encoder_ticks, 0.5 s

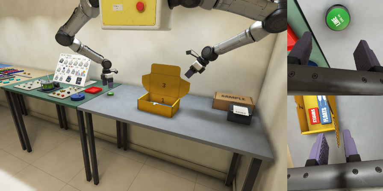R joints 56 70 -108 126 70 -26 -35, 283 -222 249, 3 61 -79, 100 -5 1, 30. L joints -2 62 -49 103 42 -56 18, 264 401 87, 0 0 -100, -39 -92 0, 80. Torso joints 582. Base. Camera -758 -396 503, 84 39 -37, 43 -90 2
2691,2846,816,3486,2846,1756,1645,30,2029,2751,1494,3217,2529,1413,2255,80,582,0,0,2048

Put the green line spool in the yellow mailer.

2691,2846,816,3486,2847,1756,1644,30,2055,2689,1482,3134,2521,1423,2220,80,582,0,0,2048
